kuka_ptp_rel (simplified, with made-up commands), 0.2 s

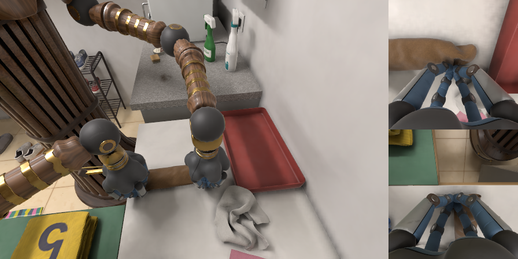R joints 65 77 -97 127 75 -92 -8, 535 -274 840, 0 0 -100, 34 94 0, 4, tips 0 -11 180, 10 -1 180, -1 12 179, -11 2 180. L joints -3 81 -89 59 81 -86 -48, 751 -170 841, 0 0 -100, 34 94 0, 0, tips 0 10 179, 13 1 178, 1 -8 181, -10 0 181. Torso joints 250. Base. Camera 834 -444 1419, -26 62 -74, 94 33 -5

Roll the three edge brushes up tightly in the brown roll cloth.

R: PTP_REL {A1 -0.08, A2 0.05, A3 0.14, A4 0.14, A5 0.12, A6 -0.12, A7 0.19}
R: GRIP(0.0)
L: PTP_REL {A1 0.15, A2 0.08, A3 0.06, A4 0.13, A5 0.02, A6 -0.10, A7 -0.03}
